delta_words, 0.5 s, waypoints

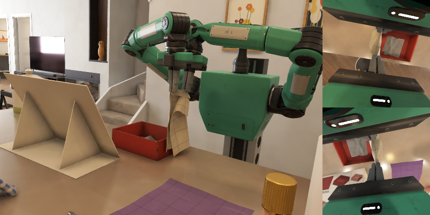R 48 115 897, 3 100 3, 82 0 -58, 2. L 98 123 966, -12 97 -19, -81 1 58, 3. Base. Camera 1286, 1 20 98, 100 -6 0

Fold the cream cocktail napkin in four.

R left 30 down 10 away 20 tipaway 0 open 2 L left 29 down 11 away 20 tipaway 0 close 3 B500500500
